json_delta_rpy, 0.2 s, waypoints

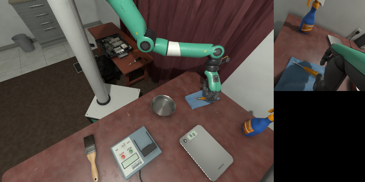R 730 -110 357, -4 4 -100, 27 -96 -5, 19, tips 24 31 133, 26 86 135, 8 54 93. Camera 391 -625 989, -13 58 -81, 98 21 0

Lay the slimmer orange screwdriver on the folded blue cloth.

{"arm": {"position": {"x": -23.5, "y": 4.2, "z": 39.0}, "rotation": {"roll": 0.0, "pitch": 0.3, "yaw": 0.0}, "thumb": {"thumb_x": 0.0, "thumb_y": -0.2, "thumb_z": 0.9}, "index": {"index_x": -0.1, "index_y": 0.1, "index_z": 0.0}, "middle": {"middle_x": 0.0, "middle_y": 0.0, "middle_z": 0.1}}}
